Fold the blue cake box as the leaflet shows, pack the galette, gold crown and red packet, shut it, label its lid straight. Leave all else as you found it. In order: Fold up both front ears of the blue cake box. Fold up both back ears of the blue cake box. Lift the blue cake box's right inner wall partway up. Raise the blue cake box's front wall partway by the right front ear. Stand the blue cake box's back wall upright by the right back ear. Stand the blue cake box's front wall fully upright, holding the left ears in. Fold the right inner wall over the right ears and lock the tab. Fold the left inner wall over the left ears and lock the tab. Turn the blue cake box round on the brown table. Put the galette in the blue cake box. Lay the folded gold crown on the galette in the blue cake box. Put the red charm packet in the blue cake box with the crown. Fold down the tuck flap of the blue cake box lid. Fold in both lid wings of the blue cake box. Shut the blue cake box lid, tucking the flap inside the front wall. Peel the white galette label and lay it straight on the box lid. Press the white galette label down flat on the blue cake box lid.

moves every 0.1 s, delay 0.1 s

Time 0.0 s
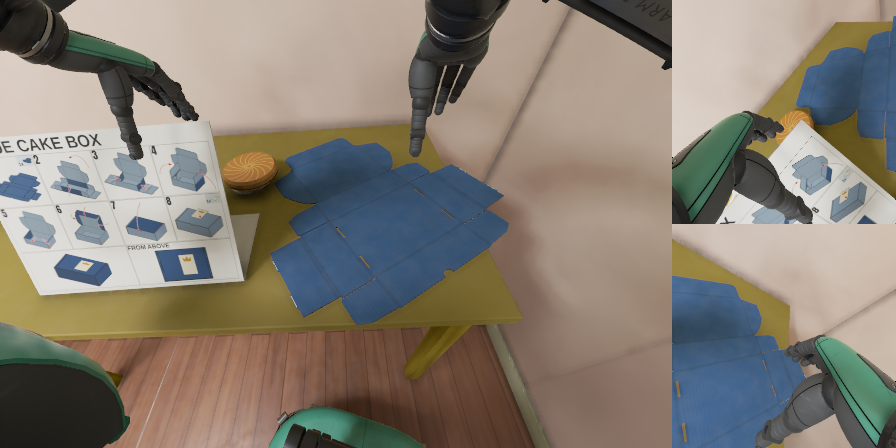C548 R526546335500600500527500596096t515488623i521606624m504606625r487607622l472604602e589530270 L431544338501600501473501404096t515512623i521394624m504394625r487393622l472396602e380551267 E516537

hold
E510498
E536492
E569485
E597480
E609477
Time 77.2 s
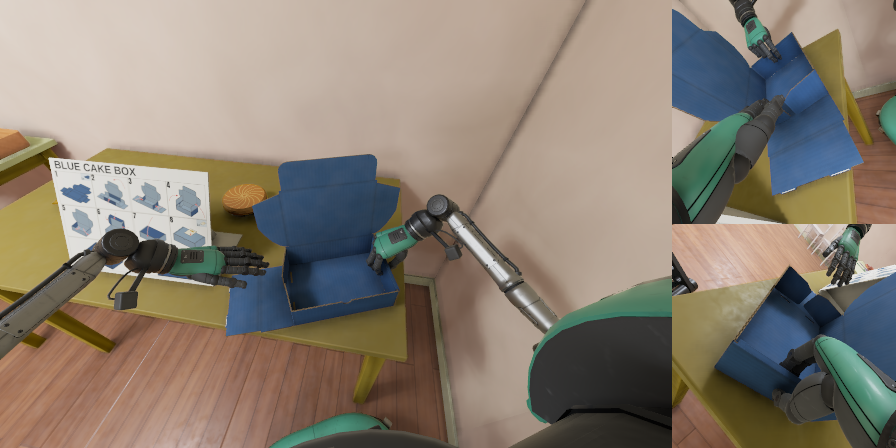C545 R533638345496600503402496482005t515537622i523556624m506557622r490543554l478542551e588594275 L437630325510599505407512465029t556396574i527356597m504347602r482355597l460377585e392578237 E482542

R501519499497500497500t501513496
R501518498497500496500t501512496i499497499
R501518498
hold
Ri500497499
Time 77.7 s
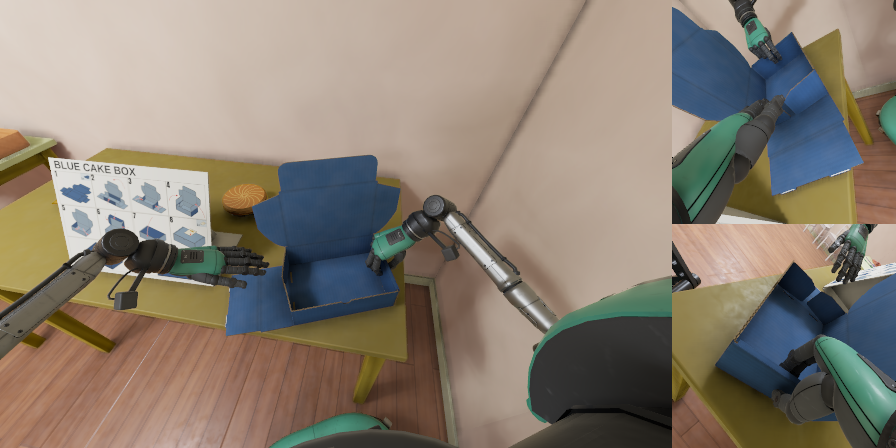C545 R533639345499600504402500481006t515536623i522556624m506557623r490543553l478542551e588594275 L437630325511599505407511465029t556396574i527356597m504347602r482355597l460377585e392578237 E482542

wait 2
Rt501512496
Lt513510506i498506507m500510509r500502503
Lt523536523i494517517m499549524r501526519l501510509
Lt511565540i490529522m500593506r504577517l507545519
Lt474586545i491529519m502593466r507598480l516577498
Lt445581528i495521511m503557450r506571450l516569468
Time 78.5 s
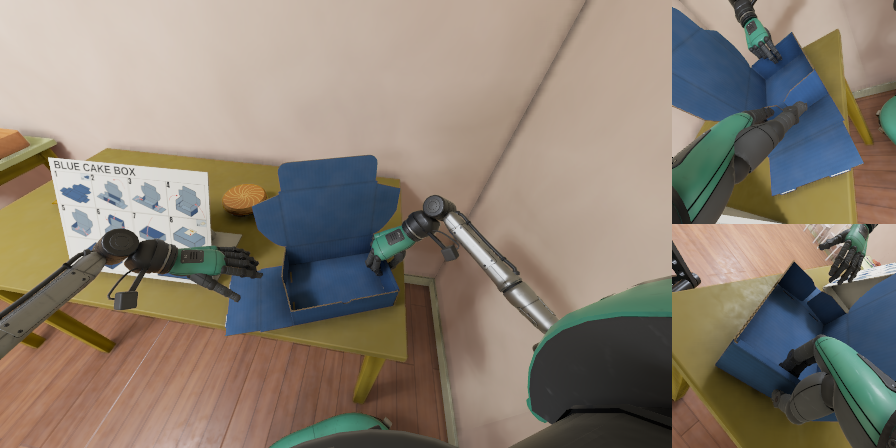C545 R533639345499600504402500481006t515536623i523556624m506557623r490543553l478542551e588594275 L437630325510599505407511465027t576428596i520373613m504399625r484388618l462392597e392578237 E482542

Lt448554510m502517465r503528453l505538460
Lt472528498l505508475
Lm500501497l504500491
L500502502t494497500i500503501l502500495
L500506502t495489501i500508502l502500497
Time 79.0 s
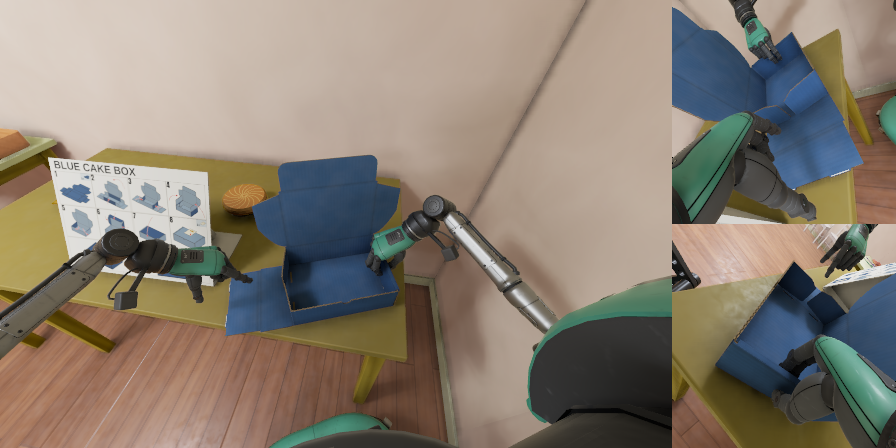C545 R533639345499600504402500481006t515536623i523556624m506557623r490543553l478542551e588594275 L437630325510599505407512465070t520511624i515395624m506456575r490460567l477461563e392578237 E482542

L500511502t496486500i499512501
L500513503t499488495i500510500
L500513503t500489489i500506498
L500512502t500488483i500507490
L500513502t500490487i500511483
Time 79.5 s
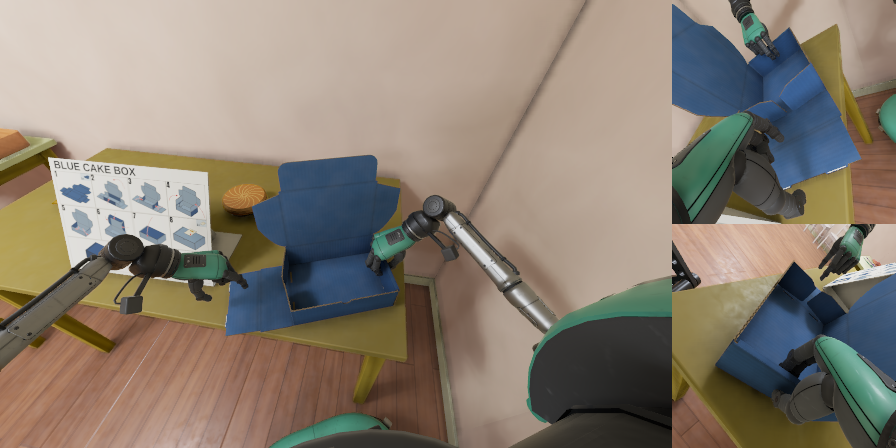C545 R533639345499600504402500481006t515536623i523556624m506557623r490543553l478542551e588594275 L437634325511599505407512465044t516493620i515410625m506457575r490460567l479461560e393579237 E482542

L500513502t500492492i501511484
L500513502t500497498i501509491
L501512503t501496499i501503497
L501512503i500503500
L500512503t500497499i500503499m500500499r500499499l500500499
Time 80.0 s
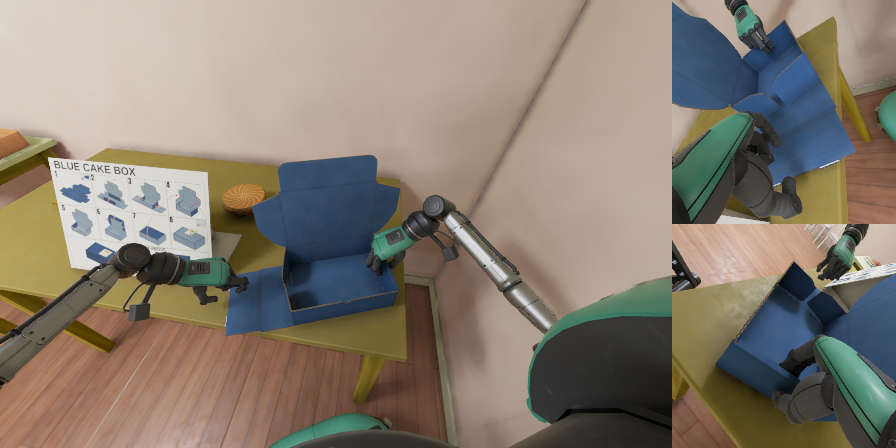C545 R533639345499600504402500481006t515536623i523556624m506557623r490543553l478542551e588594275 L437640325511599505407512465025t516481607i516425608m506457575r490460567l479461560e395581237 E482542

L499512502t500499500i500502500l500500499
L500512502t500498500i501503499
L501511502t500495499i501506498m500500497r500500497l501500498
L501510502t500501500i500499500m500500501r500500501l500500501
L500508502i499497501r500500501
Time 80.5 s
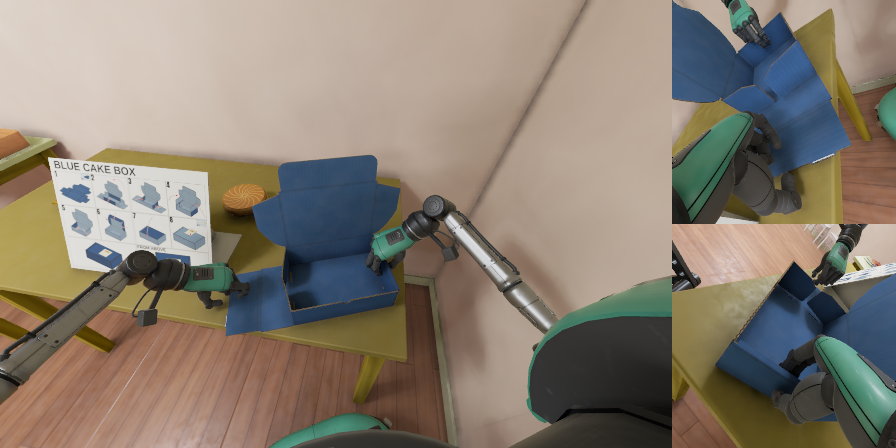C545 R533639345499600504402500481006t515536623i523556624m506557623r490543553l478542551e588594275 L437646326511599505407512465019t516477606i517430606m506457573r490460565l479461559e397583238 E482542

L500506502
L501505503e500498502
L503505503l501500500
L503503503
L505502503
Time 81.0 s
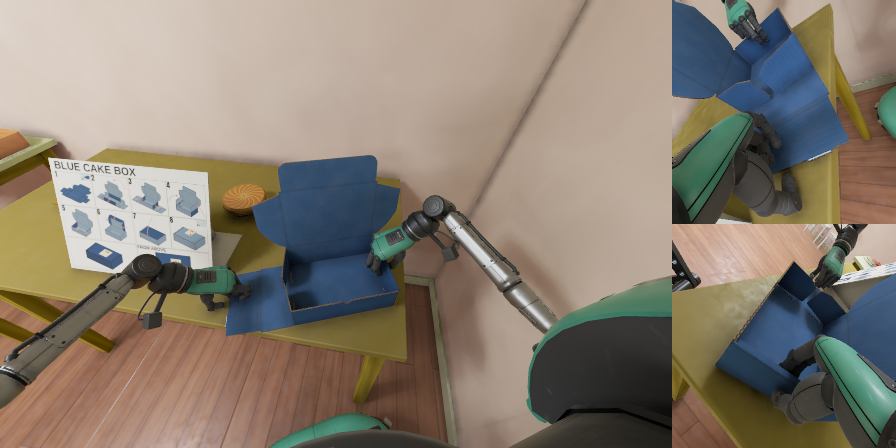C545 R533639345499600504402500481006t515536623i523556624m506557623r490543553l478542551e588594275 L437649326511599505407512465022t516479606i517427607m506457575r490460566l478461560e398583239 E482542

L507502503
L509502503
L508502503
L505502503
hold
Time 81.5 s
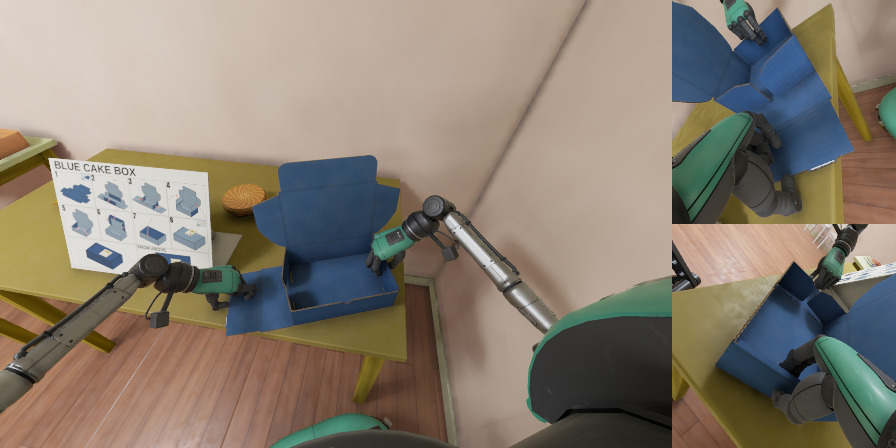C545 R533639345499600504402500481006t515536623i523556624m506557623r490543553l478542551e588594275 L440649326510599505407511465023t516480606i517427607m506457575r490460566l479461560e399584240 E482542

Lt501499501
hold
L503501502
L503495502
L504488503500500498500
L505481504502500493500t501497499
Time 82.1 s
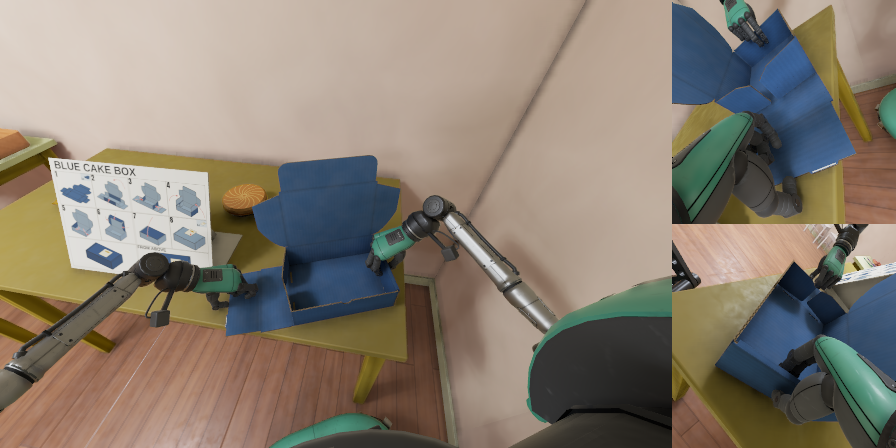C545 R533639345499600504402500481006t515536623i523556623m506557623r490543553l478542551e588594275 L440648326510599505407511465024t516481608i517427607m506457575r490460566l479461560e399584240 E482542

L508478503504500489500
L512477504505500484500t500495498
L516477505506500481500t500495497
L521478506506500481500t500494497
Rm500501500 L525481506506500484500
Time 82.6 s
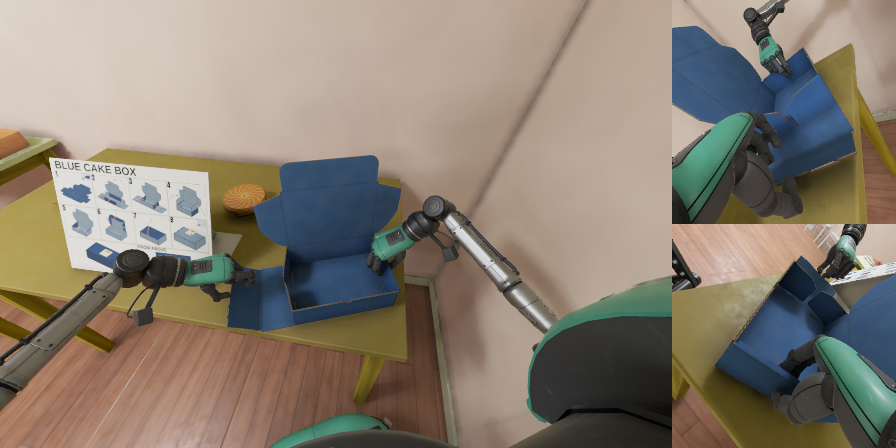C545 R533639345500600504402501481006t515535623i523555623m506557622r490543553l478542551e588594275 L445635328534593513413536467024t517481606i516427607m506457575r490460566l479461560e398585236 E482542

L530488507504501488500t501496499
L531494508503501491500t501497500
L529502508501500496500t501499501
L524507507t500501502e507504506
L515506505t500503502
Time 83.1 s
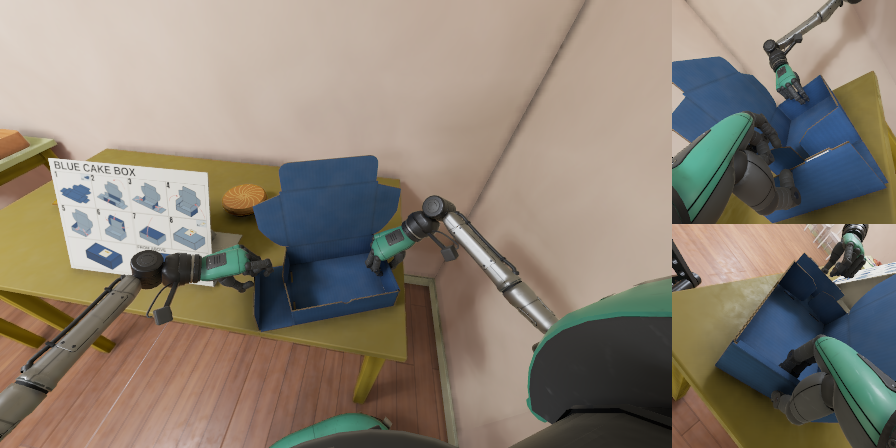C545 R533639345500600504402500481007t515535623i523555623m506558622r490543553l478542551e588594275 L458630331547586519419551470017t517474604i516427607m506457575r490460566l479461560e402589236 E482542

Lt500504502
R502516498496501499500 Lt500503502
Lt500503502
hold
L500502502499500501500t500500501i500503500
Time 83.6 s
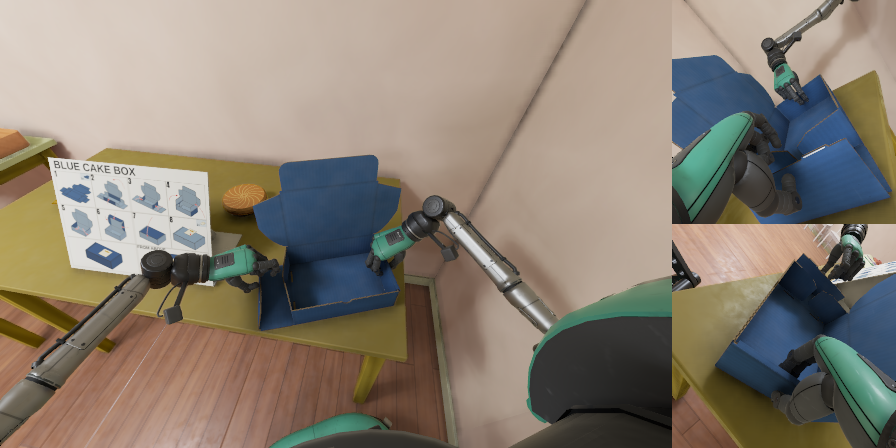C545 R533639345500600504402501482006t515535623i523555623m506558622r490543553l478542551e588594275 L461630331547586519419551470022t517479607i516427607m506457575r490460566l479461560e403589237 E482542

L499503502498500503500t500499499i501505500
L498503501498500505500
L497503501498500506500i501505500
L497503501497500506500i500505500
L497503502497500507500i500505500
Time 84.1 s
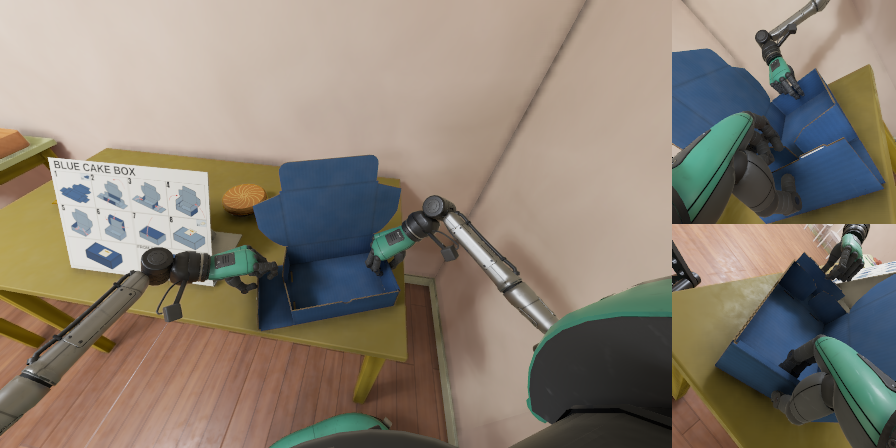C545 R533639345500600504402501482006t515535623i523555623m506558622r490543553l478542551e588594275 L459631330541590516416544469019t517479606i518433607m506457575r490460566l479461560e402588238 E482542

L497503501497500507500i500505500
L497503501498500506500i501505500
L497503501498500506500i501505500
L497504501497500506500i501505500
L497503501497500507500i500505500
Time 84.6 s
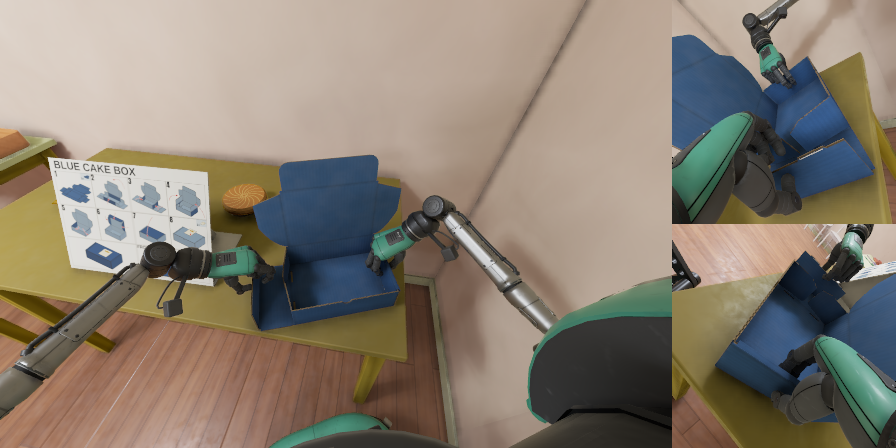C545 R533639345500600504402501482006t515535623i523555623m506558622r490543553l478542551e588594275 L457633330530595512411532467015t516479606i519441608m506457575r490460566l479461560e400585239 E482542

L497503501497500507500i500505500
L498503501497501506500i500505500
L497503502498501506500i501505500
L497503502498500506500t501495499i501504497m500500499r500500499l500500499
Lt501487497i502509493m500500497r500500497l500500497
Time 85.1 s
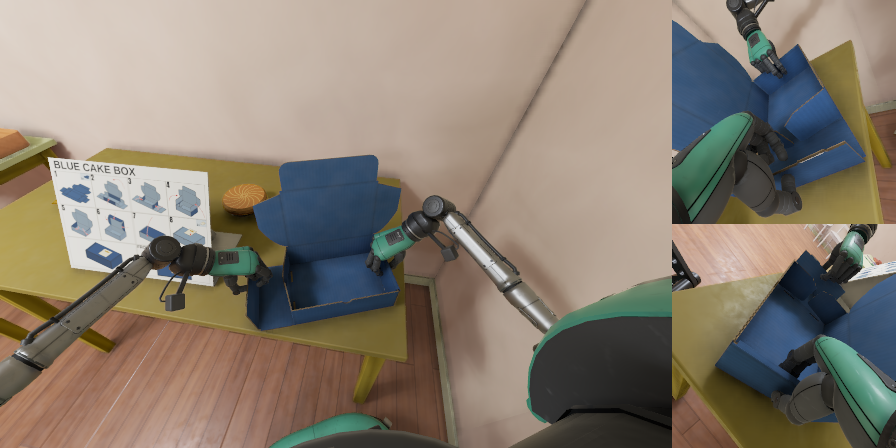C545 R533639345500600504402501482006t515535623i523555623m506558622r490543553l478542551e588594275 L455634329519598508408520467011t517479606i519448608m506457575r490460566l479461560e399583241 E482542

L501498502499500502500t502481494i503513489l501500497
L506487502498500503500t501483494m500500497r500500497
L511476504498500504500t502483493i503514492m500500497r500500497l501499497
L517472506498500505500t503481490i504517489m500500497
L522474507498500505500i504518486m500500497r500500497l500500498
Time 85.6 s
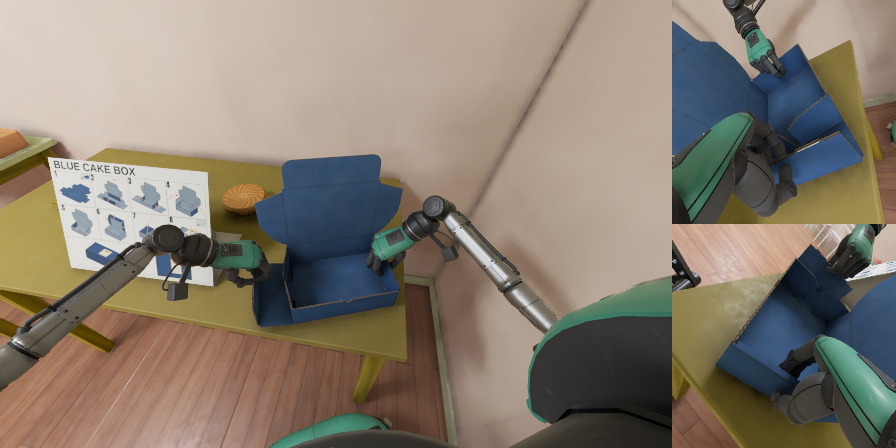C545 R533639345500600504402501482007t515535623i523555623m506558622r490543553l478542551e588594275 L457628329512599505407514466000t517467607i520452606m506457570r490460562l479460555e398580244 E482542

L526478508498500505500t503482487i505518484m500500497r500499497l500500498e506490520
L530484509498500505500i505518482m500500497l500500498
Ri500499500 L533488509498500504500
L534493509498499504500m500500497r500499498l500499498
R503515499 L533497509498499505500
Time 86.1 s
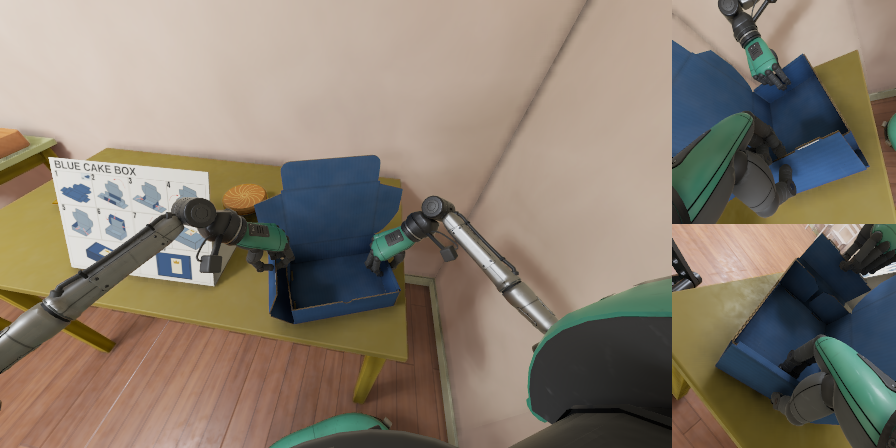C545 R533640345501600504402502481008t515533623i523554623m506558622r490544554l478542551e588594275 L470618332503600502406503466000t517467608i520452608m507456566r490459558l479460553e402576254 E482542

L530500508498500505500
L519502506t503483488m500499499r500499499l500499499
hold
hold
L501504502
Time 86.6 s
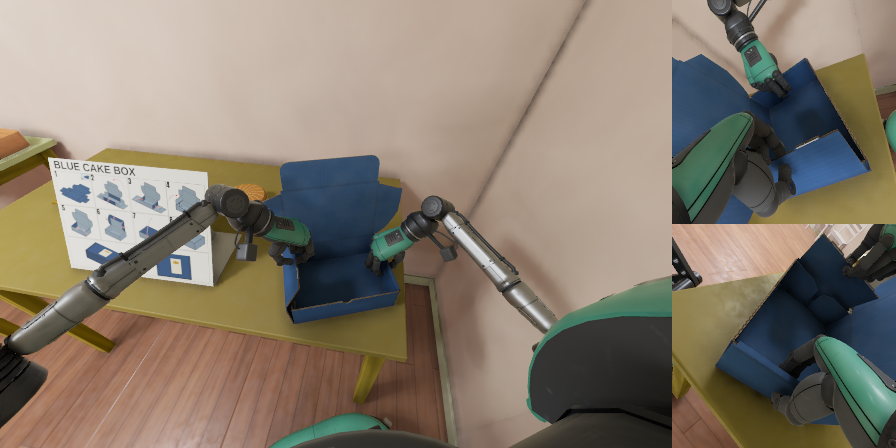C545 R533640345501600504402502481008t515533623i523554623m506558622r490543554l478542551e588594275 L479617334496600500406496466000t516466607i519451608m507456563r490458556l478458551e409575262 E482542

Lt503486491i504517485m500499499r499499499
Lt503491496i503515492m500501503
Lt502504510i498494512m499503520r500500501l500500501
Lt500525518i500464520m497479553r501503503l500500502
Lt499539515i501447514m497447557r501503506l501501503
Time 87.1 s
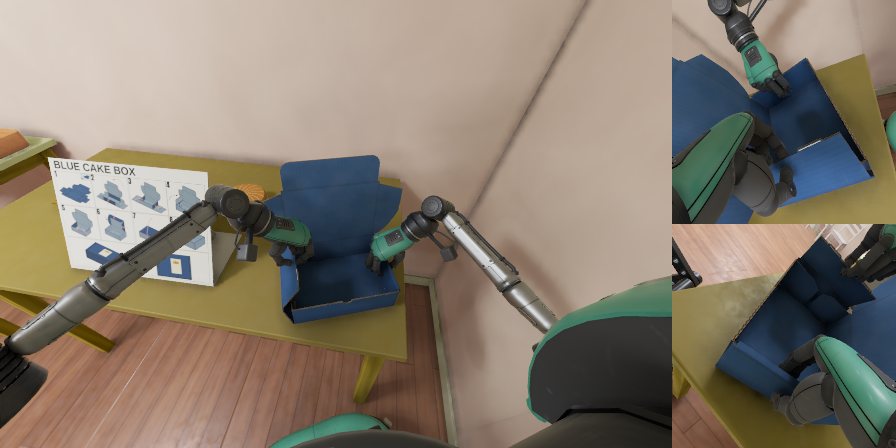C545 R533640345501600504402502481008t515533623i523554623m506558622r490543554l478542551e588594275 L479617334497600500406497466000t517469613i518449616m506459576r490457556l478458551e409575261 E482542

Lt498535506i504459504m500443537r500501505l501502507
Lt499519499i505477497m502462511r500500504l500501504
Lt500511497i504490498m502482500
Lt501508498m501490500r500500502l500500502
Lt501507497r500500502
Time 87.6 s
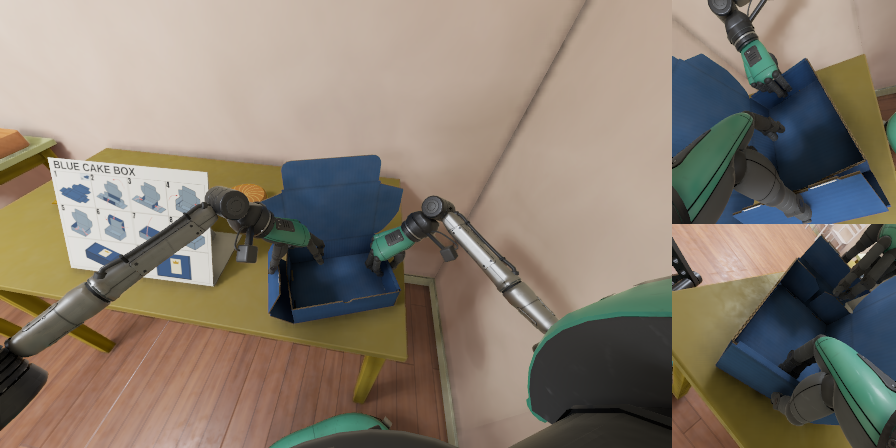C545 R533640345501600504402502481008t515533623i523554623m506558622r490543554l478542551e588594275 L479617334497600500406497466096t515512623i523395625m506398626r490460563l478460557e409575261 E482542

L494497500501501495500t501500500i500507501m500505500r500500503l501501503
L481490497503504486500t500497501i500511501m500511500
L471485495505506480500t500486504i500504501m500505500r500500501l501501500
L468484495506506478500t500472506i500508501m500508501r500500497l500500497
L464487495506505480500t501458503i499515501m500515500l501500497
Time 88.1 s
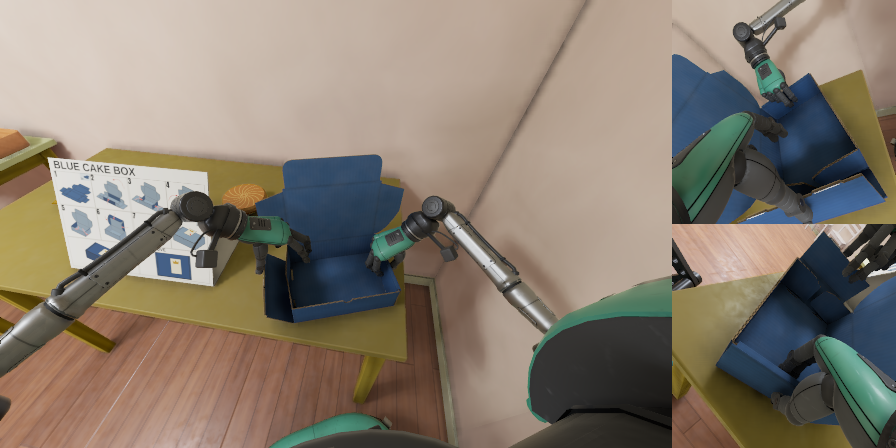C545 R533640345501600504402501482008t515533623i523554623m506558622r490543554l478542551e588594275 L472612332518598505406518472090t515508624i524404627m506403626r490460566l479461559e403577254 E482542

L456493493505504483500t500501499i500499499m500503500r500500501l500500501
L448500492503502487500i501494497
L442506491502501491500t499519497i501492498e485498476
L441510490501501494500t499503500i500498500m500501500e486495481
L442515490t500483501i499507501m500509499r499500498l500499498
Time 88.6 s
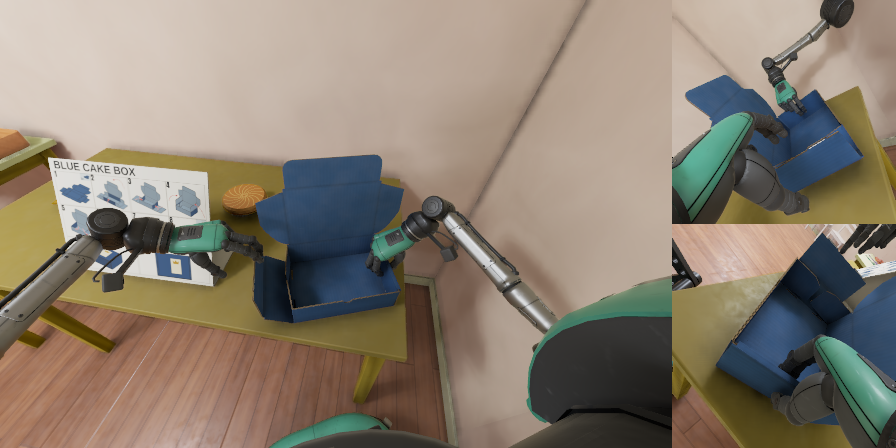C545 R533640345501600504402502481008t515533623i523554623m506558622r490543554l478542551e588594275 L447611327542590511412543479079t515501625i524406626m506407626r491460566l479461560e395580239 E482542

L456514493t500501500i499500500m500500499r499500500l501500500
L479508498t500493500i500504500m500502500r500500499l500500499
Lt500509498i501497499m500494500r500500501l500500501
L501501502l500500501
Lr500500501
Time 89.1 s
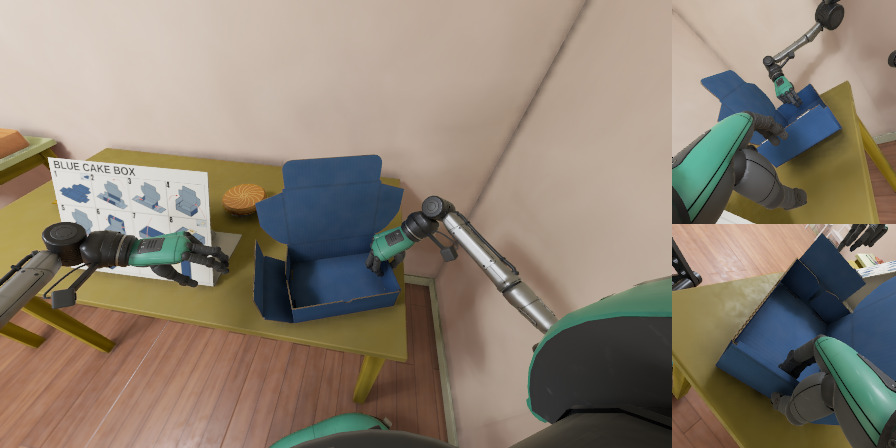C545 R533640345501600504402502481008t515533623i523554623m506558622r490543554l478542551e588594275 L432615324543590511413544479072t515496625i524408626m506409625r490460565l479461559e392578235 E482542

hold
L502502503t500497500i500503500m500503500
L509512505500500498500t500491500i500508500m500509500
L516523506500500496500t500487500i500512500m500512500
L517527506500500496500t500488500i500512500m500512500
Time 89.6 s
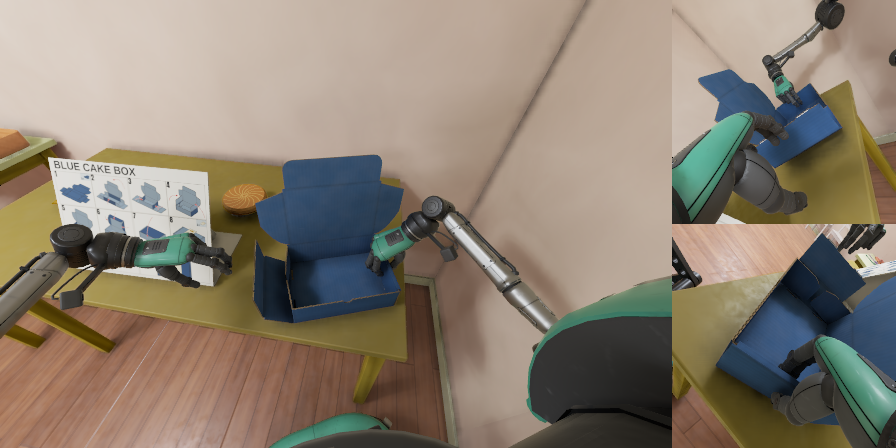C545 R533640345501600504402502481008t515533623i523554623m506558622r490543554l478542551e588594275 L435618325545589511414546480067t515495624i524412625m506413625r490460566l479461560e393579236 E482542

L514525505501500497500t500489500i500512500m500512500
L512522504501500497500t500490500i500512500m500512500
L512520504501500497500t500491500i500505500m500505500
L516515505501500495500t500498500i500504500m500504500
L521508506501500494500t500497500
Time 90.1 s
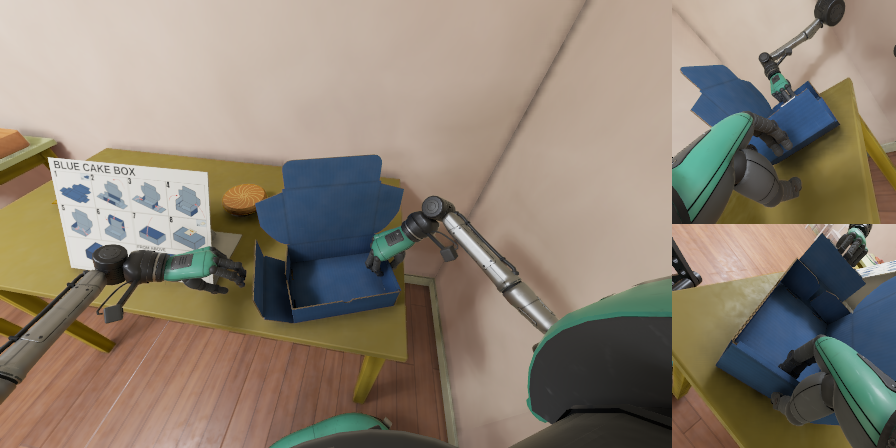C545 R533640345501600504402502481008t515533623i523554623m506558622r490543554l478542551e588594275 L442629326550585513417552481035t515479624i524428625m506428625r490460566l479461560e399585238 E482542

L523500507501500493500i500503500
L522494507502499493500t500490498i499506499m500505499r500500498l500500498e507504502
L521490506502499493500t500498500i500501500m500501500r499500500l501500500e505503501
L522489506501500493500t500501500i500498500m500499500r500500501e506504502
L523491506501500494500m500496501r500500501l500500501
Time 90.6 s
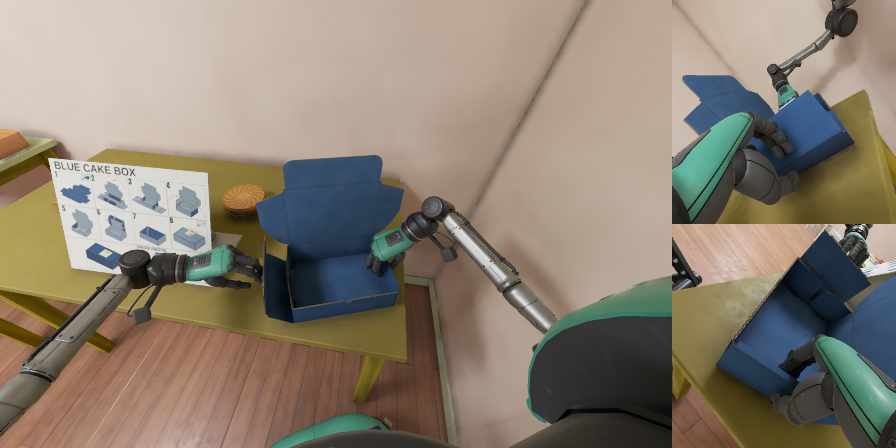C545 R533640345501600504402502482008t515533623i523554623m506558622r490543554l478542551e588594275 L454627329561578515424563482026t515473624i524433625m506433625r490460565l479461559e404589240 E482542

L523493507501500496500
L524494507
L525496507500500499500m501500500
L524499506
L520503505m500501500
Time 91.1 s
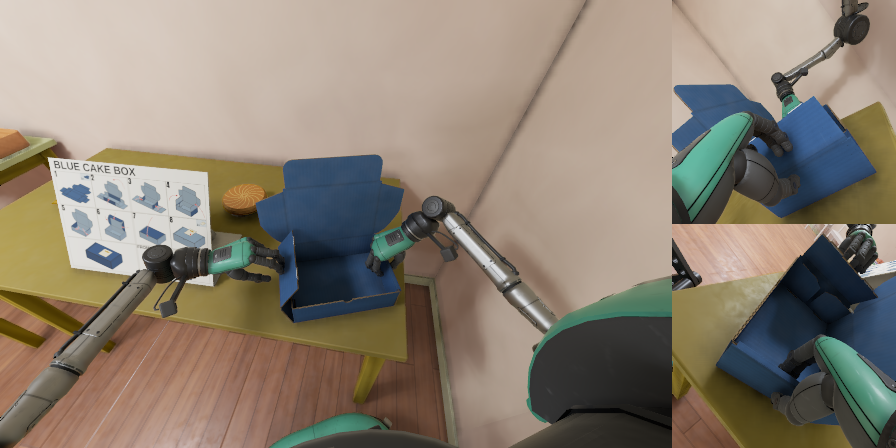C545 R533640345501600504402502482008t515533623i523554623m506558622r490543553l478542551e588594275 L466623331565574516428567483031t515476624i524431625m507429625r490460566l478461560e408591242 E482542

L515508503
L511511502499500502500i500498501
L508510502499500504500
L508507503499500505500
L508506503498500507500i500501500
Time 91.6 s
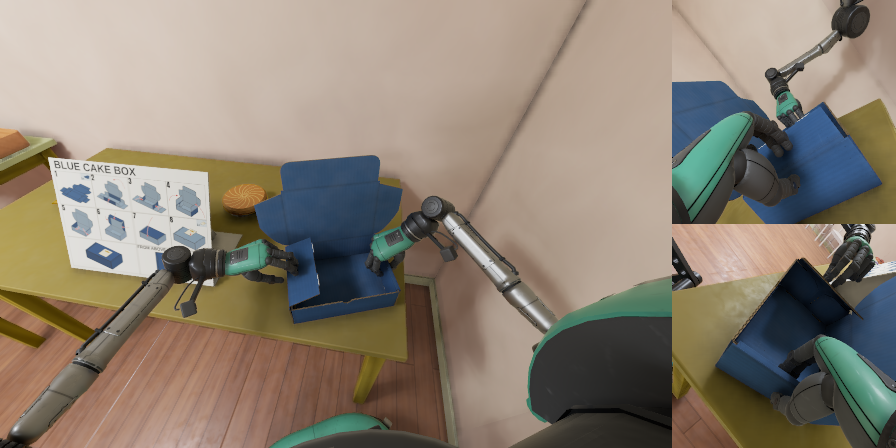C545 R533640345501600504402502481008t515533623i523554623m506558622r490543554l478542551e588594275 L473626332563576516426565483032t515476624i524429626m506430625r490460566l478461560e412592243 E482542

L508504503498500507500
L505502503499500505500
hold
Lm500499500
hold
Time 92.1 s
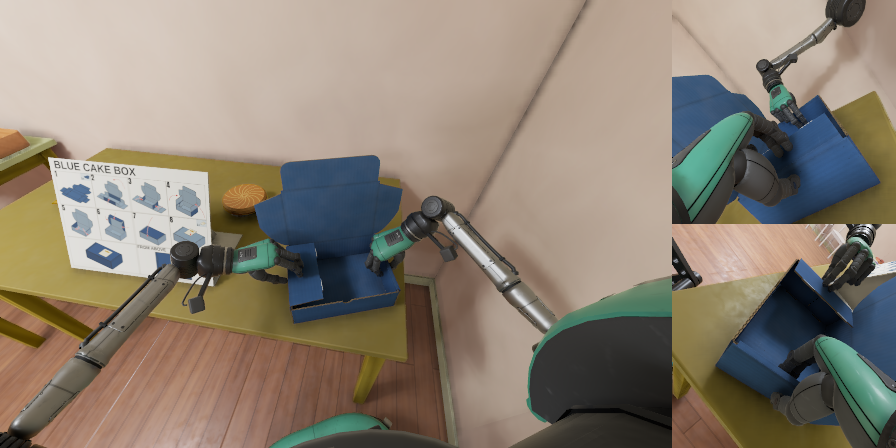C545 R533640345501600504402502481008t515533623i523554623m506558622r490543554l478542551e588594275 L475627332556581515421558482031t515476624i524430626m506431625r490460566l478461560e411591244 E482542

L501503502499500502500t500498500i500505499
L501504502497500510500t500496500i500507499
L500506503495500517500i500503500m500499501e488485510
L500506503495500517500t500496501i500501500
L500506502497500514500t500495499i499505499m500503499
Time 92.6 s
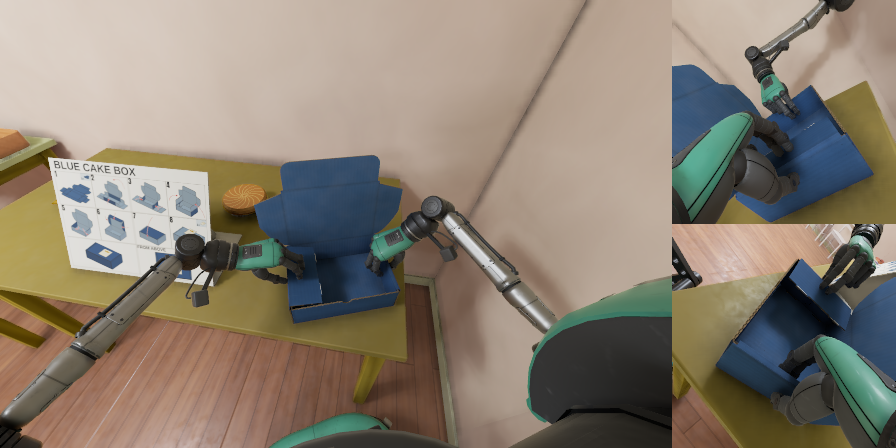C545 R533640345501600504402502481008t515533623i523554623m506558622r490543554l478542551e588594275 L474628333543590511413544479027t515473624i524432626m506429625r490460566l478461560e409588246 E482542

L501506502497500512500t500495499r500500498l501500498
L501507502497500511500
L501509502498500509500r500500498
L501511502498500507500r500499498l500500499
L502512503498500506500
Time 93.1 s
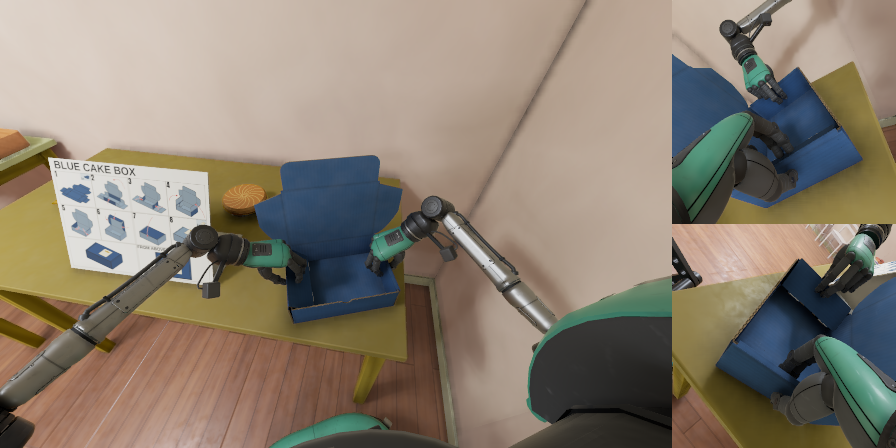C545 R533640345501600504402502481008t515533623i523554623m506558622r490543554l478542551e588594275 L474631332525596507406526478020t515469624i523435625m506432624r490460564l479461558e407584250 E482542

L502513502498500506500
Ll500500499
L500505502t500496499i500505499m500503500
L499503502t500495499i500506499r500500499l500499499
Lt500494499i499507499m500504500l500499499
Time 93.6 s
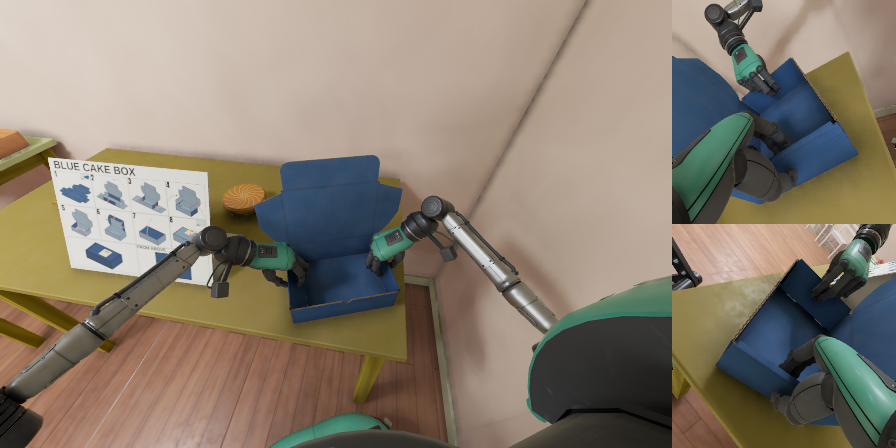C545 R533640345501600504402502481008t515533623i523554623m506558622r490543554l478542551e588594275 L475634333519598505405520477018t515468623i524435625m506433624r490459563l478461557e408583252 E482542

Lt500494498i499507498m500504499r500500498l501499499
L500503501t501492498i499508498m500505499
L500503500t501491497i499509498m500506498
L500503499t501490497l500500499
L499503499500500499500t501489497i499509498
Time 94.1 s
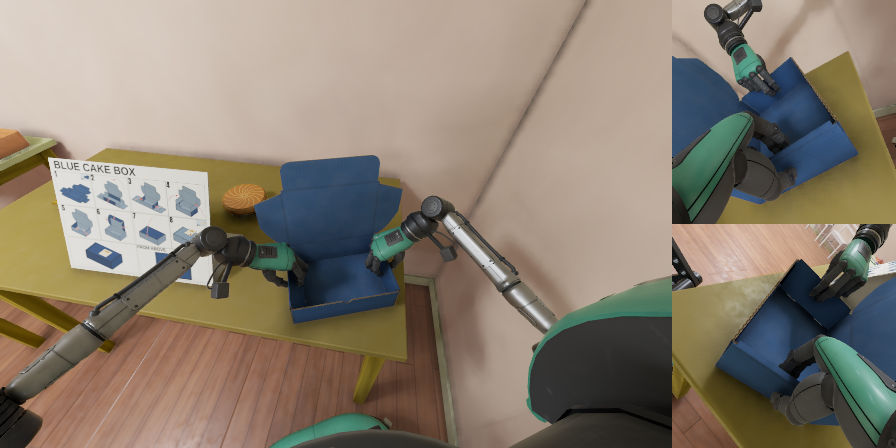C545 R533640344501600504402502481008t515533623i523554623m506558622r490543554l478542551e588594275 L475634332519598506405520477015t515466623i524437625m506436624r490459561l479460556e408584252 E482542

L498503500500501496500t501488496i499510497m499506497
L498503500501501493500t502487496m499507497
L497503500502500490500
L496503500502500488500t502486495i498512496m500508497r500499499l500500499
L496503500503500487500
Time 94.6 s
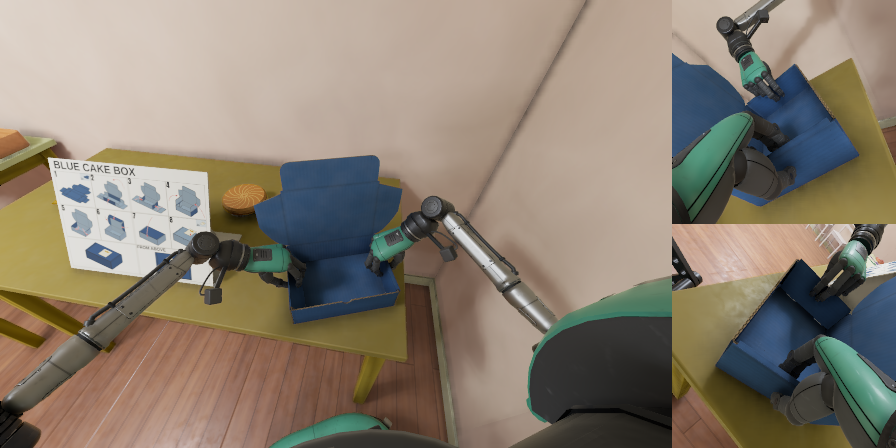C545 R533640344501600504402502481008t515533623i523554623m506558622r490543554l478542551e588594275 L474635332530595508408531478014t515464623i524436626m506435624r490459561l479460555e408586249 E482542

L496503500503500486500t502486495i498514495m500510496
L497503500502500488500t502486495i498515495m500511495r500500499
Lt502485494i498516494m499513494
hold
Lt503484495i497517494m499514494r500500499l500499499
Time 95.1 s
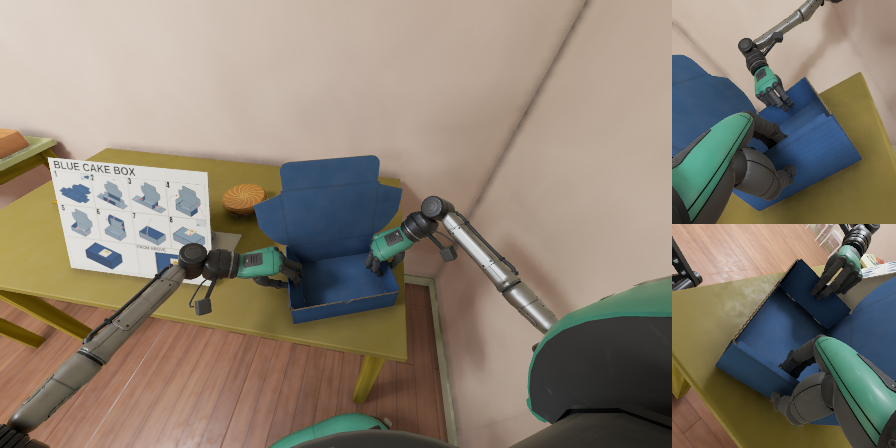C545 R533640344501600504402502481008t515533623i523554623m506558622r490543554l478542551e588594275 L474635332545588512414547479013t515463622i524436626m506435625r490458559l478460554e410590246 E482542

Lt503483494i497518494m500514493
L500502501499500501500
L500505501498500507500t504481493i497519493m500515493r500499499
L501507501497501513500t504481492m499516492l501500499
L501509500496501516500t504480492i497520492
